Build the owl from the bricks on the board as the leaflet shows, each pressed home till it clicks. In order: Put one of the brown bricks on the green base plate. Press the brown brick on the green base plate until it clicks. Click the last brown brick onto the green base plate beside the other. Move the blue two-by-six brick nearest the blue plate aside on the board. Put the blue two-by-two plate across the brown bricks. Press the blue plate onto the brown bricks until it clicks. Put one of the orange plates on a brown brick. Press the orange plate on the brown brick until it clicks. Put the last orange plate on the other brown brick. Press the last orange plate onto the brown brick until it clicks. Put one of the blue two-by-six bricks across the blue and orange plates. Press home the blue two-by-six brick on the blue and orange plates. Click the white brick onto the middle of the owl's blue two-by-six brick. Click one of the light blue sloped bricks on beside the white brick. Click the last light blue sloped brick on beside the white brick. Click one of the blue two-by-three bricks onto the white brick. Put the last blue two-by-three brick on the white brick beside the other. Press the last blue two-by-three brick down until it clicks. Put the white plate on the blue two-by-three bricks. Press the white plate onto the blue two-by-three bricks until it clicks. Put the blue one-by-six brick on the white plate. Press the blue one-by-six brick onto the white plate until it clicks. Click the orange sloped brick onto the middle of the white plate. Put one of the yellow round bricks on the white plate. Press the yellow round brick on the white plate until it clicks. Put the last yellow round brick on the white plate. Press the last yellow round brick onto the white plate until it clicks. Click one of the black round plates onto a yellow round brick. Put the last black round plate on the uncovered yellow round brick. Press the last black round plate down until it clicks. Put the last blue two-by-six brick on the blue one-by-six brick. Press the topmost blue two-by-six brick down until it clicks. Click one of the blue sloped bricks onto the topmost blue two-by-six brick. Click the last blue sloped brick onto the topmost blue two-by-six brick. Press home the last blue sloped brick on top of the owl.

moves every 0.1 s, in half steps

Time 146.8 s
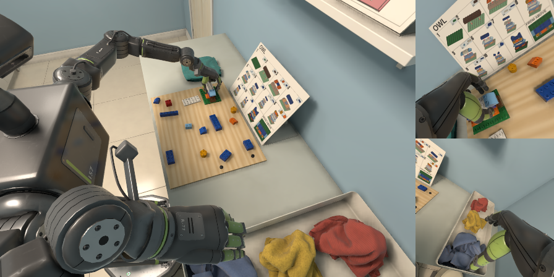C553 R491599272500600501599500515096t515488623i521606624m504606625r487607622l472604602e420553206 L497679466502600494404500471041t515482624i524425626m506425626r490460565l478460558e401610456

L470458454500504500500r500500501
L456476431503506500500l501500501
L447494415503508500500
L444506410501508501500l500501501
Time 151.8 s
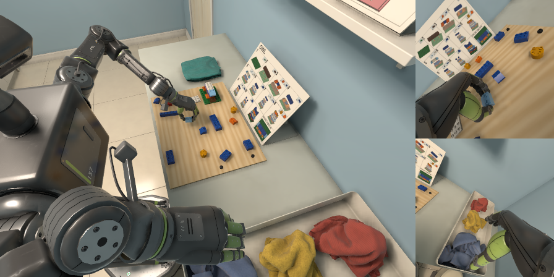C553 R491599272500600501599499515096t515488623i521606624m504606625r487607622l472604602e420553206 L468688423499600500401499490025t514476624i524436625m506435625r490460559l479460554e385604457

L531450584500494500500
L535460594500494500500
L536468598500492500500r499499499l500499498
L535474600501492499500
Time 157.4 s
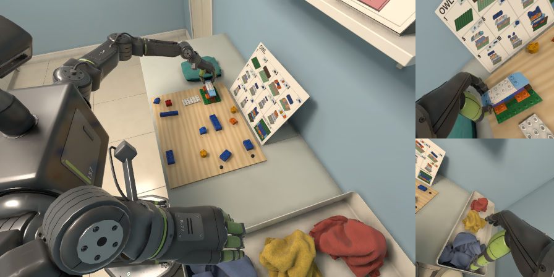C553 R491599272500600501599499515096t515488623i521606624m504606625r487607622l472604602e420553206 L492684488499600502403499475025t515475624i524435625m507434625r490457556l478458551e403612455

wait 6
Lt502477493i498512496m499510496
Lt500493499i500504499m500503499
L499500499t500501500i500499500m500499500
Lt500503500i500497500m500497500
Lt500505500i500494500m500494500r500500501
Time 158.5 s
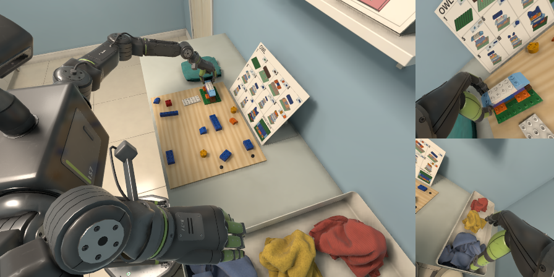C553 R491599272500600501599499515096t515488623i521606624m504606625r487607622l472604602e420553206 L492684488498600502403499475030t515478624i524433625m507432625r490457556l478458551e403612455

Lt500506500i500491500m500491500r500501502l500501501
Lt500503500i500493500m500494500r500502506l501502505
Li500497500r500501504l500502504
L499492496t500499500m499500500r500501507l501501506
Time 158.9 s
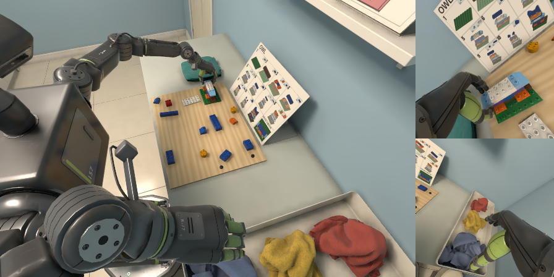C553 R491599272500600501599500515096t515488623i521606624m504606625r487607622l472604602e420553206 L492684488498600502403499475042t515482624i524425625m507425625r490459560l478460555e403612455

L497478497
L499462493l501500504
L505454468500504500500r500500502
L508460439500510500500
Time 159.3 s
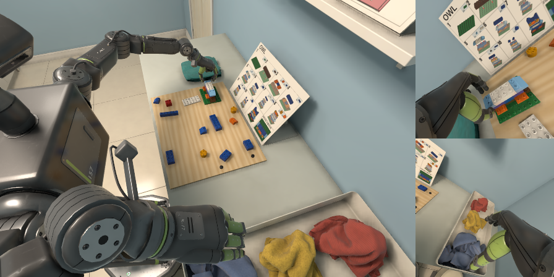C553 R491599272500600501599500515096t515488623i521606624m504606625r487607622l472604602e420553206 L493678485498600502403499476041t515481624i524425625m506425625r490460566l479461559e401610456

L513472413500518500500
L515486394500524500500
L516494387499526499500
L516498387499526499500
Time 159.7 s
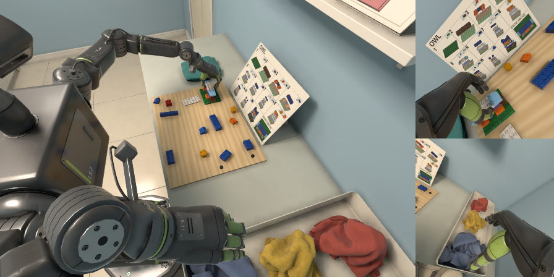C553 R491599272500600501599500515096t515488623i521606624m504606625r487607622l472604602e420553206 L496675464499600502400499492041t515481624i524425625m506425625r490460566l479461560e399609456

L516500387500526500500
L516504390499526501500
L518506389497526500500e528504495
L516506387499526499500e537508492
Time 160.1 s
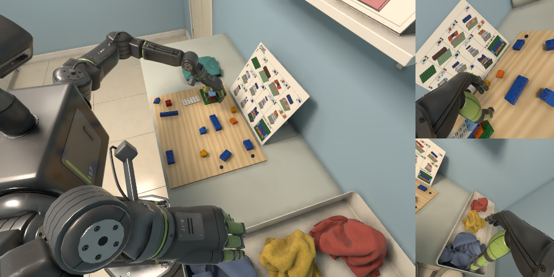C553 R491599272500600501599500515096t515488623i521606624m504606625r487607622l472604602e420553206 L500676440499600501401499512041t515481624i524425625m506425625r490460566l479461560e404610455

L516506390499526499500
L516510390499524499500
L516510390500526500500
L515512389499526501500
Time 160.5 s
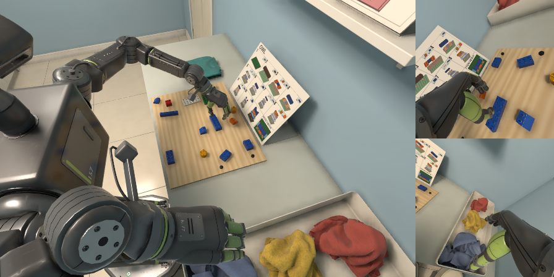C553 R491599272500600501599500515096t515488623i521606624m504606625r487607622l472604602e420553206 L504678415500600502405500531041t515481624i524425625m506425625r490460566l479461560e414615452

L515512389497526500500
L515514391499526499500e560520470
L515516397500526500500
L515518403499524499500
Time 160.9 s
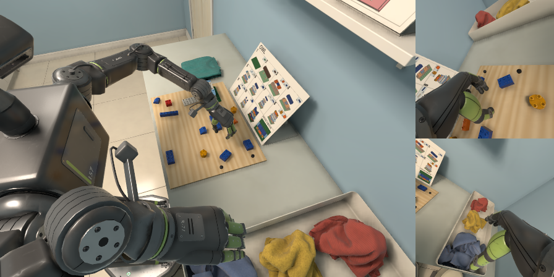C553 R491599272500600501599500515096t515488623i521606624m504606625r487607622l472604602e420553206 L508682391500600501413500549041t515481624i524425625m506425625r490460566l479461560e426620446

L512520417499524499500
L508520434499524499500
L505518456499520499500
L502516476500512500500
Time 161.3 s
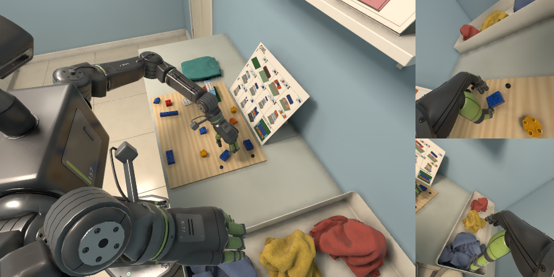C553 R491599272500600501599500515096t515488623i521606624m504606625r487607622l472604602e420553206 L511687376500600500423500564041t515481624i524425625m506425625r490460566l479461560e435624439

L499508490500506500500
L499502499
hold
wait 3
L499498501
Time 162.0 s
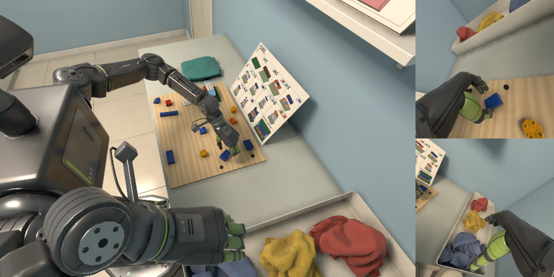C553 R491599272500600501599499515096t515488623i521606624m504606625r487607622l472604602e420553206 L511688375500600500425500566041t515481624i524425625m506425625r490460566l479461560e436625438

L497498503
hold
hold
L499500501t500501500i500499500m500499500
L500510500
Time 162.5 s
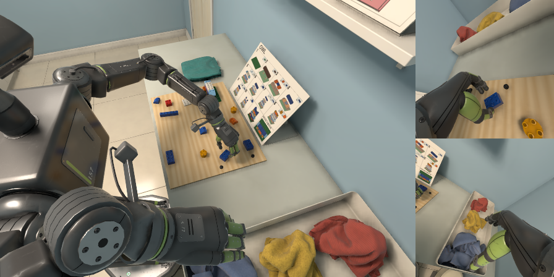C553 R491599272500600501599500515096t515488623i521606624m504606625r487607622l472604602e420553206 L511688375500600500425500566042t515482624i524425625m506425625r490460566l479461560e436625438

L500522500
L499528501
L499526501
L499518501500500500500
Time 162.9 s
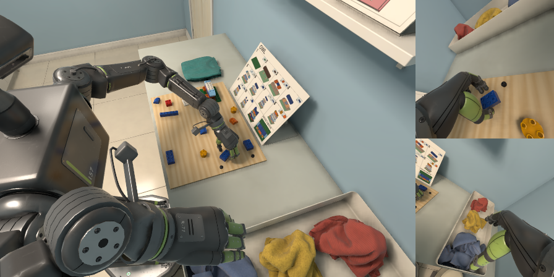C553 R491599272500600501599500515096t515488623i521606624m504606625r487607622l472604602e420553206 L511693375500600500425500566043t515482624i524424625m506424625r490460566l479461560e436628437

L499512501
hold
hold
hold
Lt500495500i500505500m500505500
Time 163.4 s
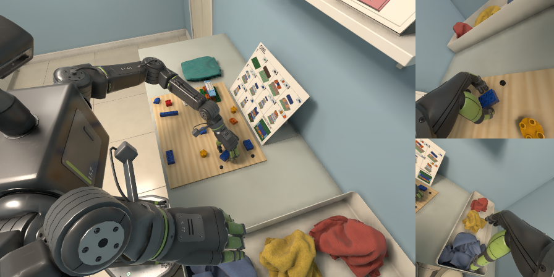C553 R491599272500600501599500515096t515488623i521606624m504606625r487607622l472604602e420553206 L511696375500600500425500566043t515482624i524424625m506424625r490460566l479461560e436628436

hold
Li500505500m500505500
Lt500496500i500505500m500505500
Li500505500m500505500
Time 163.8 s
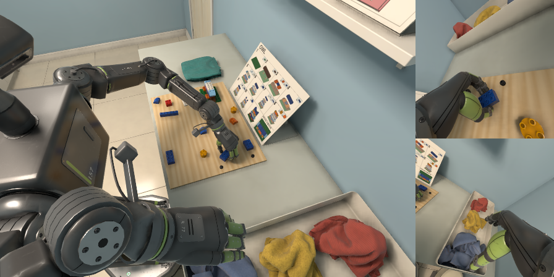C553 R491599272500600501599500515096t515488623i521606624m504606625r487607622l472604602e420553206 L511696375500600500425500566031t515477624i524430625m506430625r490460566l479461560e436628436

Lt500497500i500505500m500505500
Lt500499500i500501500m500501500
Lt501487497i499505498m500505497r500500498l500500499
Lt502475492i498511496m500510495r500500497l500500497
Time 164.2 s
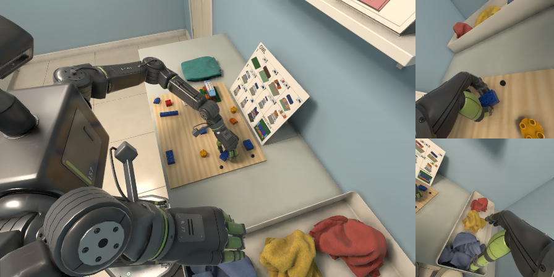C553 R491599272500600501599500515096t515488623i521606624m504606625r487607622l472604602e420553206 L511696375500600500425500566029t515477624i524433626m506433626r490460566l479461560e436628436

Lt503468488i498515495m500515494r500500497
L499490501r500500497l501500497
L499474501i498516495m499515494r500500497
L495460515500494500500r500500497l501499498e491476517
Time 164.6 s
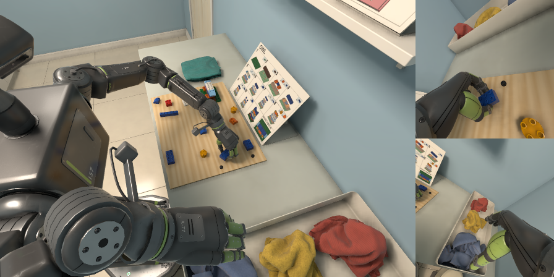C553 R491599272500600501599500515096t515488623i521606624m504606625r487607622l472604602e420553206 L511693376500600500425500566025t515474624i524433625m507433625r490460562l479461556e436627437

L492452541500486500500r500500497l500500498e480468528
L489452566500480500500
L484456587499476501500m499516494r500499497l500500498
L482462600499474501500
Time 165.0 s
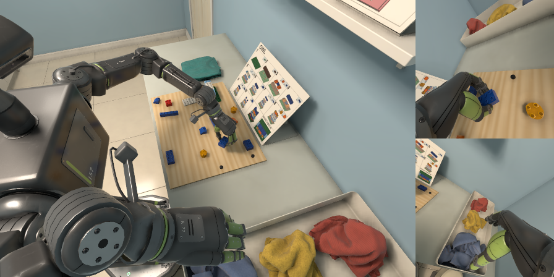C553 R491599272500600501599500515096t515488623i521606624m504606625r487607622l472604602e420553206 L509684389500600500416500554025t515474624i524433625m506433625r490460559l479460553e428621444

L482468603500472500500
L482472603500472500500r500499499l500499499
L482476603501472501500
L484478604501472501500
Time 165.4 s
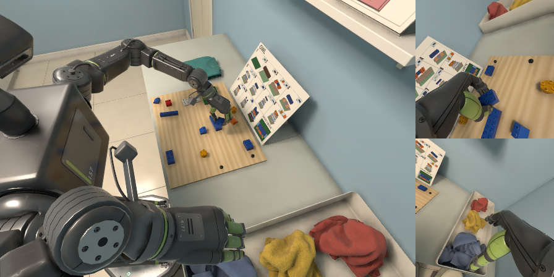C553 R491599272500600501599500515096t515488623i521606624m504606625r487607622l472604602e420553206 L505678412500600500406500535025t515474624i524433625m506433625r490458557l478459552e415615451

L484482604500474500500r499499499l500499499e456474518
L484484604500474500500
L484484604500472500500
L481486604501472501500
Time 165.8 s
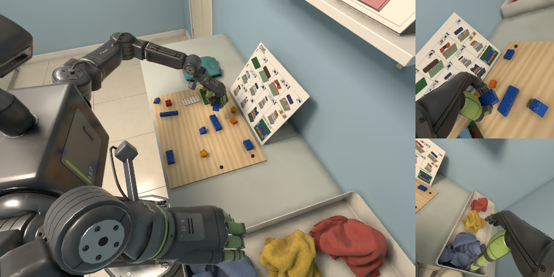C553 R491599272500600501599500515096t515488623i521606624m504606625r487607622l472604602e420552206 L502674435500600499401500515025t515474624i524433625m506433625r490458556l478458551e406611455

L481488604503472500500
L482492603501472499500
L484494599500472500500
L486498589500474500500
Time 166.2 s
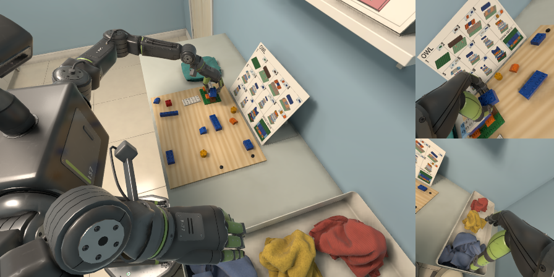C553 R491599272500600501599500515096t515488623i521606624m504606625r487607622l472604602e420552206 L498673458500600500400500494025t515474624i524433625m506433625r490458556l478458551e401609456

L487502573501474499500
L490506556503476500500
L494508537501482501500
L495508518500488500500
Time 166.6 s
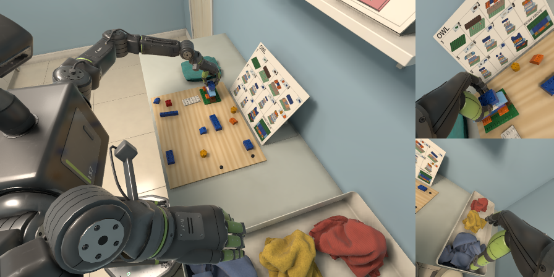C553 R491599272500600501599499515096t515488623i521606624m504606625r487607622l472604602e420552206 L496675471499600500403499477025t515474624i524433625m506433625r490458556l478458551e400609456

hold
hold
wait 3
L500496497
hold
